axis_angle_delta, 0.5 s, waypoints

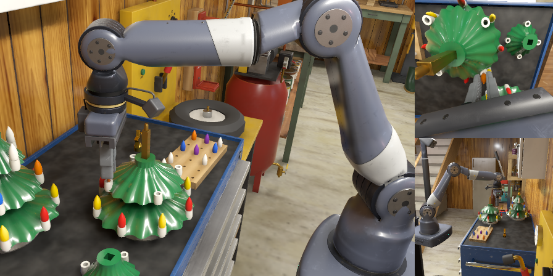R 508 303 137, 0 0 -100, -50 86 0, 12. Base. Camera 89 762 529, 40 -79 -46, -87 -49 9

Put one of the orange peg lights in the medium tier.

position: 0.0 0.0 -1.3; gripper: 0.8
base: 0.0 0.0 0.0
